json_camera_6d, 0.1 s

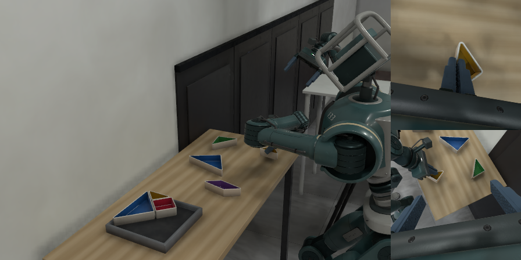R 432 -228 1846, -66 75 -1, -66 -57 49, 110. L 305 85 1816, -45 58 68, 64 -32 70, 3. Base. Camera 841, -3 -92 -39
{"right": {"position": [0.432, -0.228, 1.846], "rotation": [-0.362, -0.323, -0.874, -0.659, -0.575, 0.485], "gripper": 0.110}, "left": {"position": [0.305, 0.085, 1.816], "rotation": [-0.620, -0.750, 0.232, 0.643, -0.316, 0.697], "gripper": 0.003}, "base": [0.000, 0.000, 0.000]}

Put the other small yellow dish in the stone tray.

{"right": {"position": [0.432, -0.228, 1.846], "rotation": [-0.361, -0.323, -0.875, -0.659, -0.575, 0.485], "gripper": 0.110}, "left": {"position": [0.303, 0.049, 1.800], "rotation": [-0.620, -0.749, 0.232, 0.643, -0.316, 0.698], "gripper": 0.000}, "base": [0.000, 0.000, 0.000]}
